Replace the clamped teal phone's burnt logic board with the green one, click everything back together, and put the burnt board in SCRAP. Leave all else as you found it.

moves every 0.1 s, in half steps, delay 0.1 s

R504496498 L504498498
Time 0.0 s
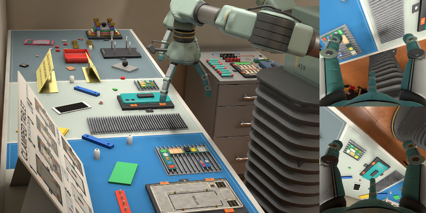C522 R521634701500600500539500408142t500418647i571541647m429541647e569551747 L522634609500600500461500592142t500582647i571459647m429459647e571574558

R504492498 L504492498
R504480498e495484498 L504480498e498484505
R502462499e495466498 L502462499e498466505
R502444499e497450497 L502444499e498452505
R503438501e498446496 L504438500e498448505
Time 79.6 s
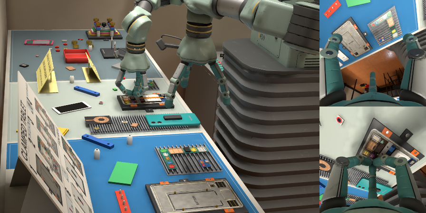C522 R488659658500600500597500524003t500489633i508504633m492504633e506586724 L526614552500600500478500598142t500582647i571459647m429459647e576556502

R505496476
R508496460
R510496435
R514496417
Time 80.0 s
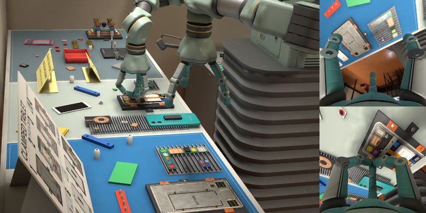C522 R488659653500600500597500524003t500489633i508505633m492504633e505586721 L526614552500600500478500598142t500582647i571459647m429459647e576556502

R517496403
R517498398
R516498405
R514500419
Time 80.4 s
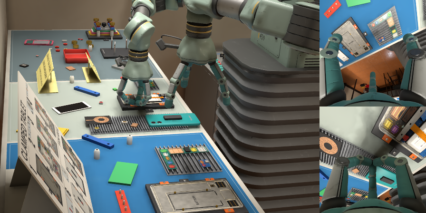C522 R490659635500600500597500524003t500489633i508505633m492504633e501587706 L526614551500600500478500598142t500582647i571459647m429459647e576556502

R512508443
R507518465
R504528483
R502532495
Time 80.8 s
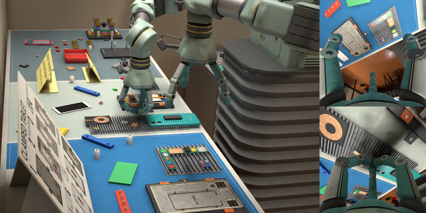C522 R492661624500600500597500524003t500489633i508505633m492504633e499589694 L526614551500600500478500598142t500582647i571459647m429459647e576556502

R503530501
R502522504t500512491i483491484m517492484
R501512502t500504497i493497495m506497495
Rt500499500i501500500m499500500
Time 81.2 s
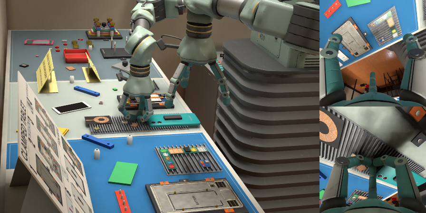C522 R492666624500600500597500524003t500489633i508505633m492504633e500593693 L526614551500600500478500598142t500582647i571459647m429459647e576556502

Rt500498500i502501500m498501500
Rt500496500i503502500m497502500
Rt500495501i505503501m495503501
Rt500494501i507504501m493504501
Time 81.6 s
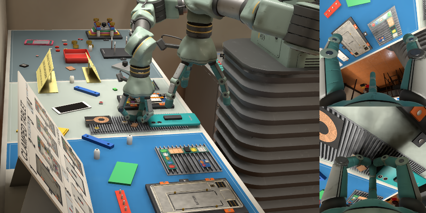C522 R492666624500600500597500524007t500486632i509505632m491505632e500593693 L526614551500600500478500598142t500582647i571459647m429459647e576556502

Rt500498500i507504501m493504501
Ri506503501
Rt500501500i503501501m499500500
Rt500501500i499499500m501499500
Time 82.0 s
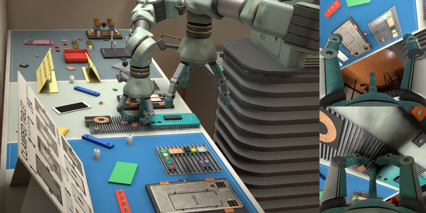C522 R492667624500600500597500524020t500483633i516509633m484509633e500593693 L526614551500600500478500598142t500582647i571459647m429459647e576556502

Rm502499500
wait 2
Ri499500500
R501494502
R501488502
R502478504t500499500i501500500m499501500
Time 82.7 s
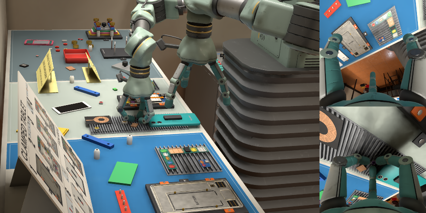C522 R492667624500600500597500524016t500484633i514508633m486508633e500593693 L526614551500600500478500598142t500582647i571459647m429459647e576556502

R503466507497508499500
R502458516497518497500
R501462534494524496500
R499474556494526496500
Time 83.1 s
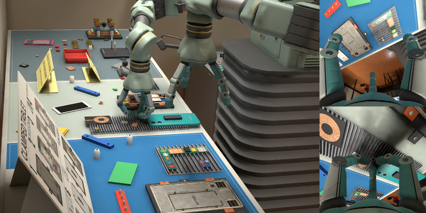C522 R492662625500600499598500520018t500483633i515508633m485509633e500591695 L526614551500600500478500598142t500582647i571459647m429459647e576556502

R500486580494526496500
R499494598494526496500
R499496608494526496500
R499498610494528496500
